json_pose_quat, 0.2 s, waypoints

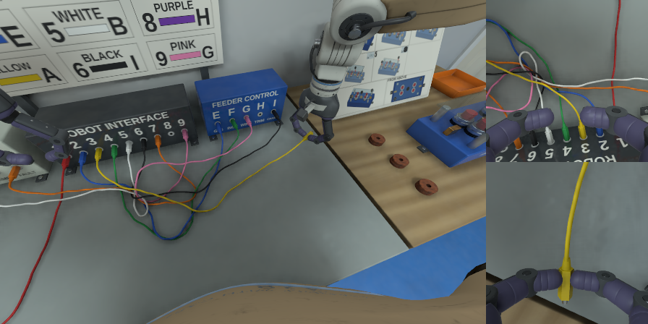R 434 -252 39, -2 -1 -100, 82 57 -2, 6, tips 0 -12 129, 0 10 130. L 342 272 175, 0 0 -100, 0 100 0, 22, tips 0 20 130, 0 -19 131. Base. Camera 109 -14 414, 59 -11 -80, -18 -98 0
{"right": {"position": [0.434, -0.252, 0.039], "rotation": [0.006, -0.463, -0.886, 0.011], "gripper": 0.006, "thumb": [0.000, -0.012, 0.129], "index": [0.000, 0.010, 0.130]}, "left": {"position": [0.342, 0.272, 0.175], "rotation": [0.001, 0.002, 1.000, 0.000], "gripper": 0.022, "thumb": [0.000, 0.020, 0.130], "index": [0.000, -0.019, 0.131]}, "base": [0.000, 0.000, 0.000]}

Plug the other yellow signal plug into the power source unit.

{"right": {"position": [0.422, -0.257, 0.072], "rotation": [0.020, -0.439, -0.897, 0.042], "gripper": 0.000, "thumb": [0.000, 0.001, 0.121], "index": [0.000, -0.010, 0.116]}, "left": {"position": [0.342, 0.273, 0.175], "gripper": 0.023}}
